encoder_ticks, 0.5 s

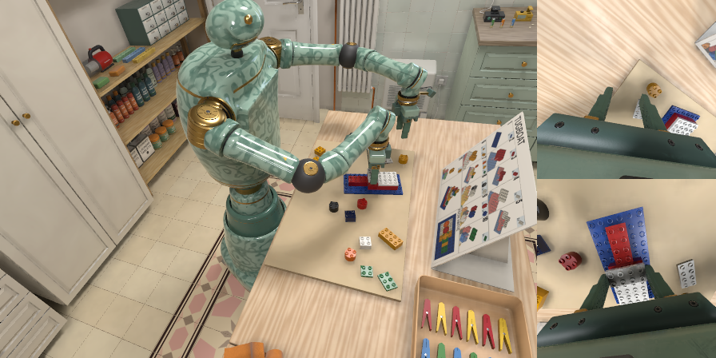R joints 76 9 -73 78 108 -121 -87, 511 -16 65, 0 0 -100, -22 98 0, 62. L joints 86 30 -78 73 115 -114 -78, 581 199 101, 0 0 -100, 37 -93 0, 47. Torso joints 324. Base. Camera 559 -859 834, -34 65 -68, 93 36 -13
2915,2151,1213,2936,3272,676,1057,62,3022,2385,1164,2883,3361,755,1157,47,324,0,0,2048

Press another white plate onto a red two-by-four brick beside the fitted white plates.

2898,2147,1214,2921,3245,693,1035,53,3021,2384,1164,2882,3361,755,1156,47,324,0,0,2048
